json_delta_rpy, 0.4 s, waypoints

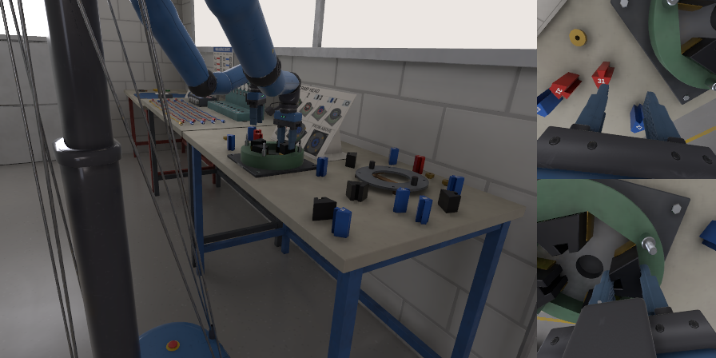R 559 151 86, 0 0 -100, 26 -96 0, 37. L 588 400 129, 0 0 -100, -83 -55 0, 48. Base. Camera -223 -827 402, 55 76 -34, 82 -57 4

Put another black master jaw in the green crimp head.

{"right": {"position": {"x": -0.1, "y": 0.2, "z": -12.2}, "rotation": {"roll": 0.0, "pitch": -0.1, "yaw": 0.0}, "grip": 0.51}, "left": {"position": {"x": -0.3, "y": -0.1, "z": 0.2}, "rotation": {"roll": 0.0, "pitch": 0.0, "yaw": -0.1}}, "base": {"forward": 0.0, "left": -0.1, "turn_left": 0.0}}
